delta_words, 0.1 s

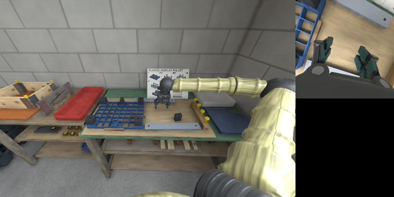R 104 507 644, -4 94 34, 99 1 10, 74. Base. Head -31 35. Camera 628, 0 57 82, 100 0 0

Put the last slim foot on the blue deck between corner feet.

R right 43 down 5 near 16 tipnear 1 ccw 1 B500500500 E501500
